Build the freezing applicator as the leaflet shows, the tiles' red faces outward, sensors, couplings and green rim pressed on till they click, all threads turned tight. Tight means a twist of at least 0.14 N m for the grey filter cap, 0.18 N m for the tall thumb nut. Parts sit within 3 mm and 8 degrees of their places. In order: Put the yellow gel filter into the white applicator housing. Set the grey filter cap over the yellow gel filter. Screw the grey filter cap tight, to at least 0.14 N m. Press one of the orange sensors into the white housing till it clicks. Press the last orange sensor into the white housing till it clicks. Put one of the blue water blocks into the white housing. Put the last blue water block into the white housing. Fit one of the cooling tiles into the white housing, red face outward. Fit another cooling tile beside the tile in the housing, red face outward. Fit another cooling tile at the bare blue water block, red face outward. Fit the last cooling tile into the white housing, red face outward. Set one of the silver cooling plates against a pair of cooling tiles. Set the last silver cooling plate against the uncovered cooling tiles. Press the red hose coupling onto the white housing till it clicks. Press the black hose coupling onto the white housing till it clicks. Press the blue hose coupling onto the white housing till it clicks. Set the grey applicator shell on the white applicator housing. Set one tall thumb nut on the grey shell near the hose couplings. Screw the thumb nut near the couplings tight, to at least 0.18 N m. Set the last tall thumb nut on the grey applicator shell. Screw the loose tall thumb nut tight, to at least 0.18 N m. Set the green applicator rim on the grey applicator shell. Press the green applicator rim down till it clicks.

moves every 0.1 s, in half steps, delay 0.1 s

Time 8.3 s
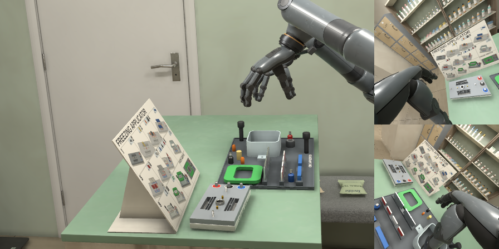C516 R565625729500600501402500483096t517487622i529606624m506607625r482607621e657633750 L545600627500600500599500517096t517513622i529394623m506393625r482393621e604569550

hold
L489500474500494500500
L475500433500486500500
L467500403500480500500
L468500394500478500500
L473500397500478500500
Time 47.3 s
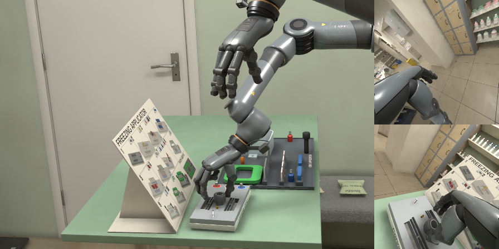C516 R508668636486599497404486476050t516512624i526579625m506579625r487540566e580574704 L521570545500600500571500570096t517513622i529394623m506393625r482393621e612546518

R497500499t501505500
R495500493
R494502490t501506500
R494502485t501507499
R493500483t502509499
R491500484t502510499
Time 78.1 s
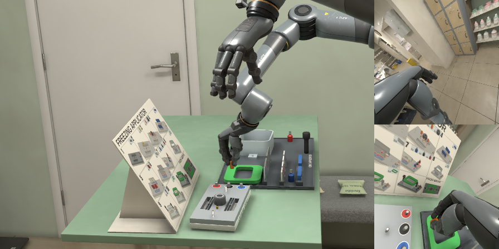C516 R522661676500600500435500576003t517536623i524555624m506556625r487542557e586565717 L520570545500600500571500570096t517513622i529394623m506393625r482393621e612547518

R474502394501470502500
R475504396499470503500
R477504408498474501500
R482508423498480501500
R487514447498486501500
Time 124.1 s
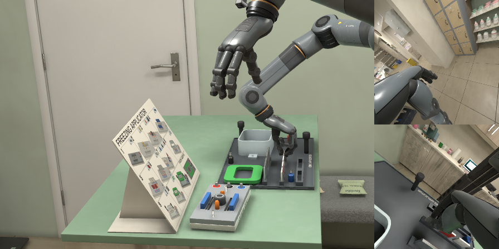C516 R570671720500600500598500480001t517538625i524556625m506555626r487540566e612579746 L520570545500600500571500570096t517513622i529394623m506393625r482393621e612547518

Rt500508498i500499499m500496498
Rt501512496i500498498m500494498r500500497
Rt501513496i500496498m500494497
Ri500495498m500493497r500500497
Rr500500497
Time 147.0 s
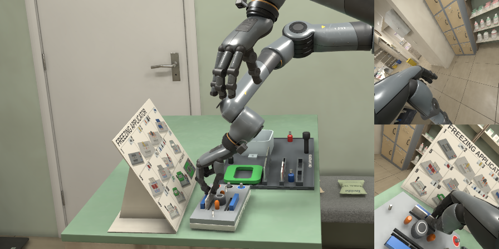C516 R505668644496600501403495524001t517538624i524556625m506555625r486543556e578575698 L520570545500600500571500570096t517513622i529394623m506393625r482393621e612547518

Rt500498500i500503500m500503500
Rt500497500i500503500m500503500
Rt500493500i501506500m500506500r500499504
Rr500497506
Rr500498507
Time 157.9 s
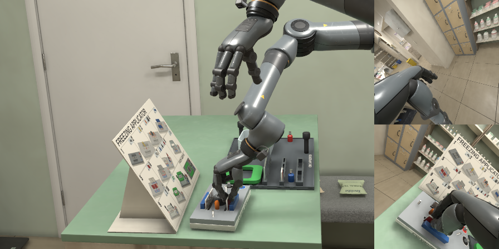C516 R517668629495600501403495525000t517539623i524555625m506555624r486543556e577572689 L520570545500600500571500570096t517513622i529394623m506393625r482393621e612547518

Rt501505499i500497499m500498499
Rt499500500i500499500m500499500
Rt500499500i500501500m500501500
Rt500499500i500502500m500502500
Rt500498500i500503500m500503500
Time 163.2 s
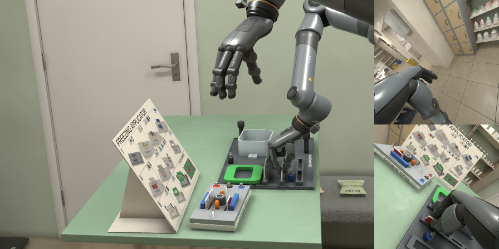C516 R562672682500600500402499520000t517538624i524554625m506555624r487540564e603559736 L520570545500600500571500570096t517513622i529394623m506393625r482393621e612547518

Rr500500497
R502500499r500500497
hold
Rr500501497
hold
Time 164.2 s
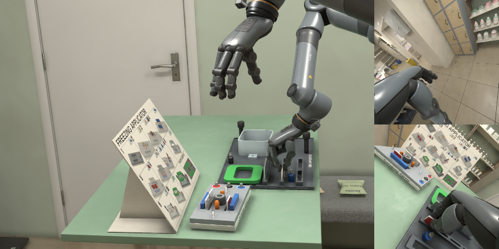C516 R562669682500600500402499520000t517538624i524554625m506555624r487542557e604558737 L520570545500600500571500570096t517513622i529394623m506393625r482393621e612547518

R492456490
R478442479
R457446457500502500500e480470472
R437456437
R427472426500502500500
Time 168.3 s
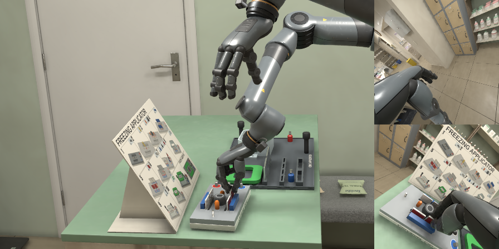C516 R520666640497600500405497530000t517538624i524554625m506555624r487542557e579568697 L520570545500600500571500570096t517513622i529394623m506393625r482393621e612547518

hold
R500504500
R499508498
hold
R500502500
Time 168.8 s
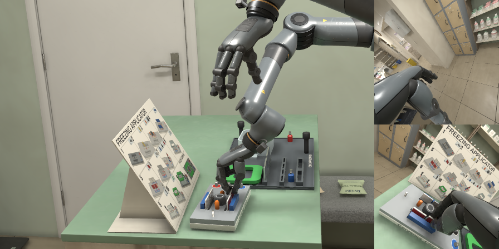C516 R520667640497600500405497530000t517538624i524554625m506555624r487542557e579569697 L520570545500600500571500570096t517513622i529394623m506393625r482393621e612547518

hold
hold
Rt501508498i500495498m500497499r500501499
Rt500503499i500498499m500499499r500500499
Rt500499500i500501500m500501500r500499500
Rt500499500i500501500m500501500r500499501
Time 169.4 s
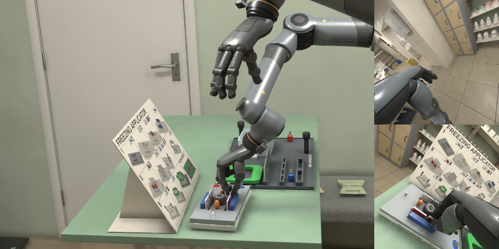C516 R520668640497600500405497530001t516537624i524554625m506555624r486542556e579569697 L520570545500600500571500570096t517513622i529394623m506393625r482393621e612547518

Rt500498500i500502500m500502500
Rt500498500i500502500m500503500
Rt500495500i501507500m500506500r500500501
Rt501494500i501509500m500506500r500499505
Rm500505500r500498506
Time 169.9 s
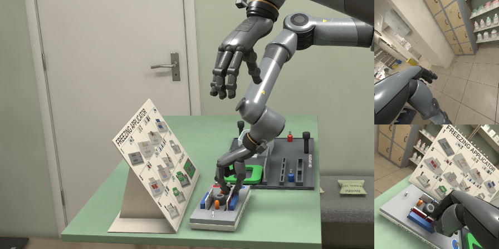C516 R520668640497600500405497530011t516533624i525560625m506560624r487542558e579569697 L520570545500600500571500570096t517513622i529394623m506393625r482393621e612547518

Ri500504500r500499506
Rt500499500i500503500r500500504
Ri500503500r500500503
hold
hold
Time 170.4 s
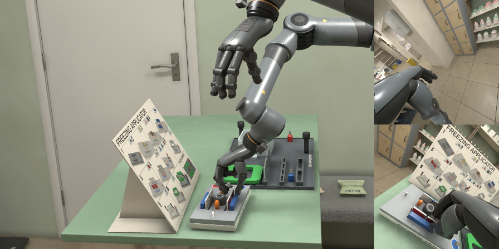C516 R520668640497600500405497530018t517529624i525563624m506564625r487540566e579569697 L520570545500600500571500570096t517513622i529394623m506393625r482393621e612547518

hold
Ri500503501
R500496500i500503501
R500484500
R501472502i500503500
R512470519i500499500e509470522
R526472541501498497500e515462537
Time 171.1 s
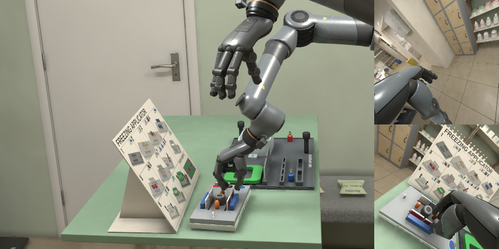C516 R520663640497600499405497530019t517529624i525566625m506564625r487540566e579567698 L520570545500600500571500570096t517513622i529394623m506393625r482393621e612547518

R540480566501496497500i500498500
R549488584499494498500
R555494592499494498500
R556498594502494499500
R558500593502496499500
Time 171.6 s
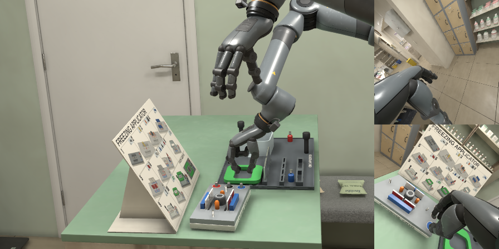C516 R532659660498600499403498526018t517529624i525564625m506564625r487540566e587558715 L520570545500600500571500570096t517513622i529394623m506393625r482393621e612547518

R557502591501496497500
R554506590501494497500
R553510586501494497500
R546518576
R535526559499498498500
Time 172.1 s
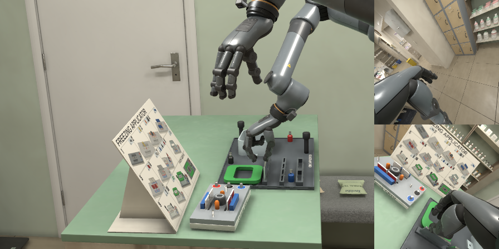C516 R547661684499600500402499521018t517529624i525564625m506564625r487540566e603554735 L520570545500600500571500570096t517513622i529394623m506393625r482393621e612547518

R521532535e514508514
R507532512
R500522500502500499500
R500510500
hold
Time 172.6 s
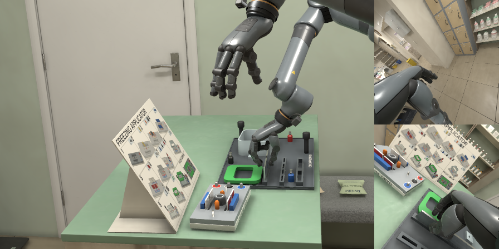C516 R550668690500600500402500520018t517529624i525564625m506564625r487540566e607556739 L520570545500600500571500570096t517513622i529394623m506393625r482393621e612547518

hold
R500500500
hold
Rt500503500i500496500m500497500
Rt500506500i499494500m500495500
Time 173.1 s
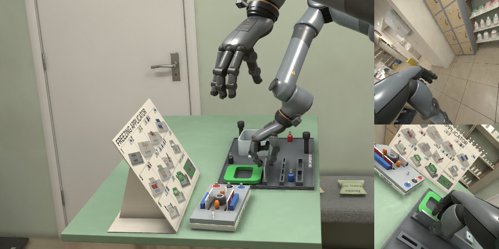C516 R550668691500600500402500521018t517529624i525564625m506564625r487540566e607556738 L520570545500600500571500570096t517513622i529394623m506393625r482393621e612547518

Ri499494500m500495500
Rt500505500i499494500m500495500
Rt500505500i499494500m500495500
Rt500505500i499494500m500495500
Rt500501500i500498499m500495500
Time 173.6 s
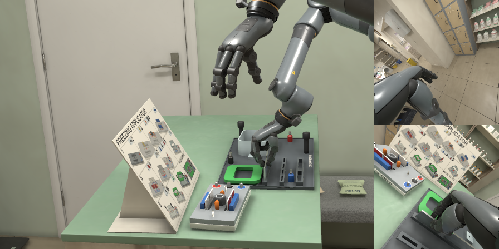C516 R550668691500600500402500521003t517537624i524556626m506556625r487540566e607556738 L520570545500600500571500570096t517513622i529394623m506393625r482393621e612547518

Rt500504498i500496498m500499499
R500500500t501510497i500494498m500498498r500500499
Rt502515495i499493498m500496497r500500497
Rt502515495i499492497m500495497
Ri499491497m500494497r500500497
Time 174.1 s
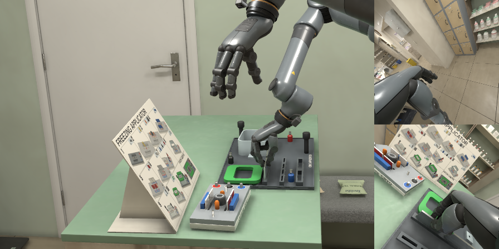C516 R550668691500600500402500521001t517538624i524554625m506555624r487540564e607556738 L520570545500600500571500570096t517513622i529394623m506393625r482393621e612547518

Rr500500497
Rr500500497
R500498500r500500497
R500490500
R502480499r500501497
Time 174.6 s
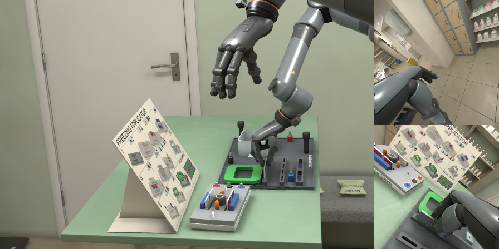C516 R550668691500600500402500521000t517538624i524554626m506555624r487540560e607556738 L520570545500600500571500570096t517513622i529394623m506393625r482393621e612547518

R502476499
R500472500
R493456492r500501499
R481440480
R463440457
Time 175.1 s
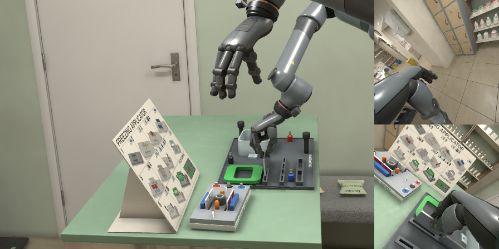C516 R549659689500600500402500521000t517538624i524554626m506555624r487542557e610553740 L520570545500600500571500570096t517513622i529394623m506393625r482393621e612547518

R447452435
R436468423500502500500e436488440
R432482418501502502500e430496429
R429492417501502502500e430508425
R432498418499502503500
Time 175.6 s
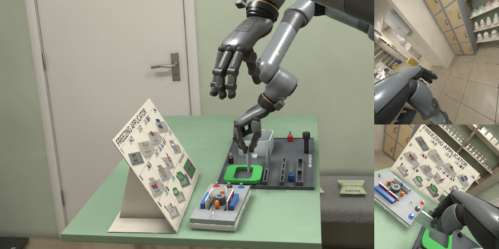C516 R534649671499600501402499522000t517538624i524554626m506555624r487542557e599549728 L520570545500600500571500570096t517513622i529394623m506393625r482393621e612547518

R432498420499502503500
R433500421
R432500420501502502500
R436504423
R443506430499502503500
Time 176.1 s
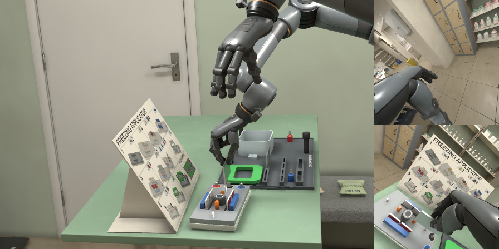C516 R515650649499600501403499524000t517538624i524554626m506555624r487542557e584555708 L520570545500600500571500570096t517513622i529394623m506393625r482393621e612547518

R454508445
R468512463
R480516478
R490514491
hold
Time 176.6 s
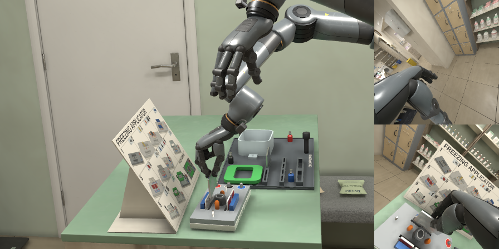C516 R506653637499600501403498524000t517538624i524554626m506555624r487542557e579563694 L520570545500600500571500570096t517513622i529394623m506393625r482393621e612547518

R499502503501502502500
R501500502
hold
hold
R501502502497504503500
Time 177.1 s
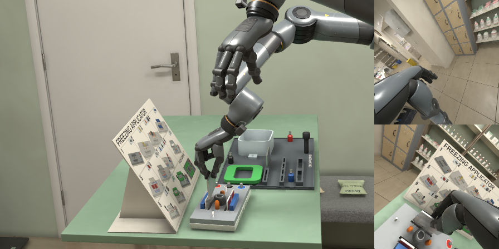C516 R505653637498600501403497525000t517538624i524554626m506555624r487542557e579564693 L520570545500600500571500570096t517513622i529394623m506393625r482393621e612547518

R501504502495506504500
R500514500501506502500
R499522498504504500500
R501528497506502500500i499491496m500495498r500501500
R497528499508502499500
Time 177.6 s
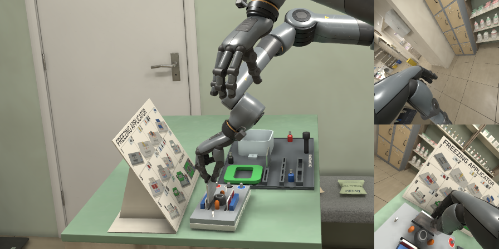C516 R505657637496600501404496529000t517538624i524554626m506555624r487542557e578565691 L520570545500600500571500570096t517513622i529394623m506393625r482393621e612547518

R497522499
R498514501
R499506498
R498502496
R499502498496500502500
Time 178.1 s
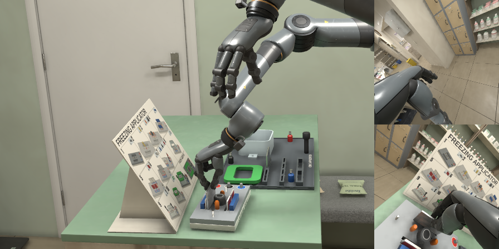C516 R505661637497600505405495530000t517538624i524554625m506555624r486543557e577569688 L520570545500600500571500570096t517513622i529394623m506393625r482393621e612547518

R503504501492500501500
R504506505492500501500
R502508504493500503500
R502506499 L499500498
R501504497
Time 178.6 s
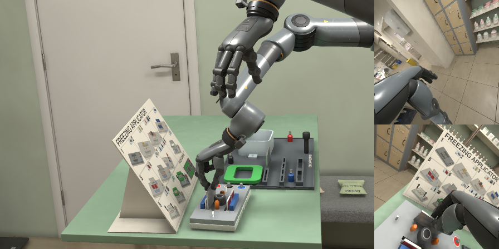C516 R505662638495600499405495530000t516538624i524554625m506555624r486543557e578569690 L520570546500600500571500570096t517513622i529394623m506393625r482393621e612547518

hold
hold
R500506496502498499500
R500510496506500498500
R500514494507500497500
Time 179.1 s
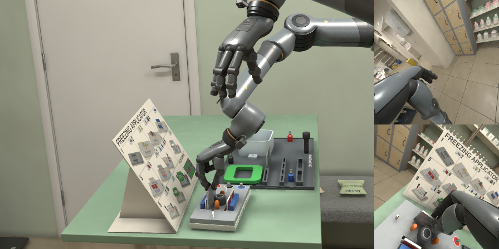C516 R505663638495600500405495530000t516538624i524554625m506555624r486543557e578569691 L521570545500600500571500570096t517513622i529394623m506393625r482393621e612547518

R500514494506500498500
R500510494504500498500t505514496 L498502496
hold
L500500500
R501502497 L499500503
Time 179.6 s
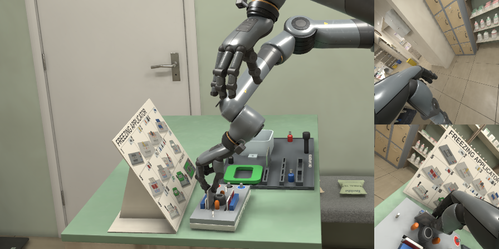C516 R505664638496600504405495530000t517538624i524554625m506555624r486543557e577570688 L521570545500600500571500570096t517513622i529394623m506393625r482393621e612547518

hold
R501500497
R501490497 L499500498
R499478498502500499500
R499480498506500500500
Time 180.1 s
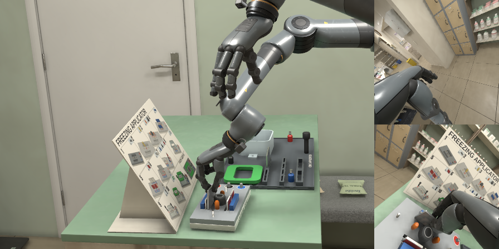C516 R505663637496600504405495530000t517538624i524554625m506555624r486543557e577570688 L520570545500600500571500570096t517513622i529394623m506393625r482393621e612547518

R501488497510500498500
R500494496509500496500
R498496494509502496500
R498496494512500497500
R500496494512500497500
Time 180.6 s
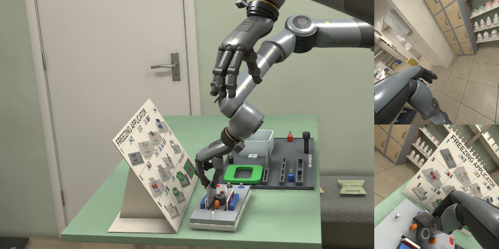C516 R505661637499599512405495530000t517538624i524554625m506555624r486543557e577569685 L520570545500600500571500570096t517513622i529394623m506393625r482393621e612547518

R500496494510500498500
R500496496507500497500
Rt502514495
hold
R500500500
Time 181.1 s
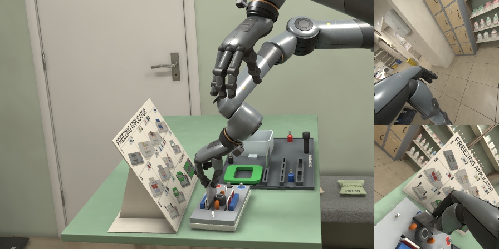C516 R505660636501598519405495530000t517538624i524554625m506555624r486543557e577570680 L520570545500600500571500570096t517513622i529394623m506393625r482393621e612547518

hold
hold
R500502500504500498500
R500506500506498498500
R498508501506498498500
R498508501506498498500
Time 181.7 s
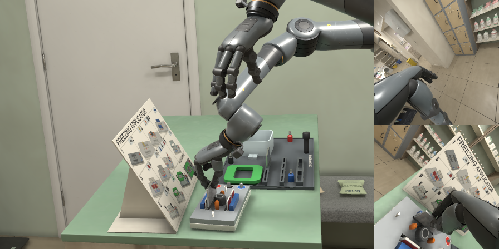C516 R505661636502598521404495529000t517538624i524554625m506555624r486543557e577571679 L520570545500600500571500570096t517513622i529394623m506393625r482393621e612547518

R498508501
R498510501
R497506499
R498502496
R501500497496500500500
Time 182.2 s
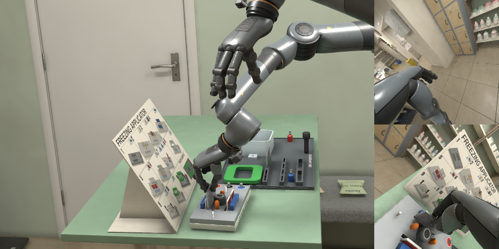C516 R504663636502597523404496528000t517538624i524554625m506555624r486543557e577573677 L520570545500600500571500570096t517513622i529394623m506393625r482393621e612547518

R503502501492500501500
R502504506491500504500
R502504506493500503500
hold
R501500502
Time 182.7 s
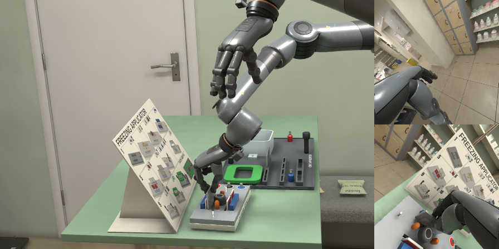C516 R504664636501599517404496528000t517538624i524554625m506555624r486543557e577572680 L520570545500600500571500570096t517513622i529394623m506393625r482393621e612547518

hold
hold
R502508499
R500514500
R500510500
